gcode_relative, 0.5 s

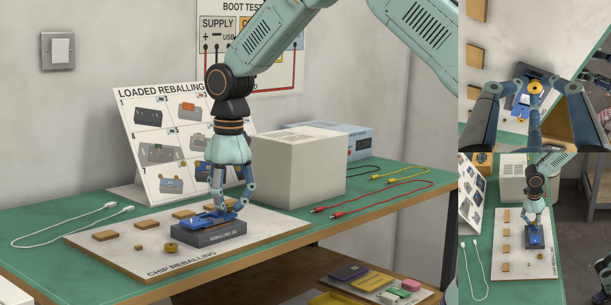R 524 -114 67, 0 0 -100, -90 44 0, 22, tips 0 -19 146, 17 9 146, -16 9 146. Camera -38 959 445, 45 -87 -22, -88 -47 2

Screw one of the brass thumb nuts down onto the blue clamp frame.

G91 G1 X-0.1 Y0.0 Z-0.3 A0.0 B0.0 C-40.7 S7.2
M100 (thumb) 0.0 1.0 0.3
M100 (index) -1.1 -0.2 -0.5
M100 (middle) 1.3 -1.0 -0.6
